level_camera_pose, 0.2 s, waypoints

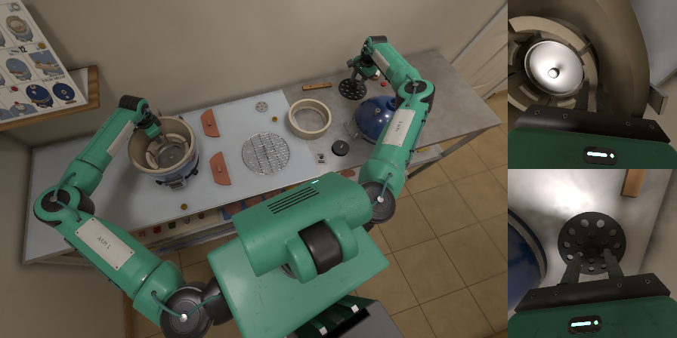R 496 896 874, -1 100 0, -48 0 88, 42. L -407 841 520, -1 100 2, -67 -2 74, 13. Base. Camera 940, -1 91 41, 100 1 0
R624724468499600500452500588042 L398710380499600502433498574013 B500500500

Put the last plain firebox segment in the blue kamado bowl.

R624729468499600500452499588042 L398710380499600501433499574000
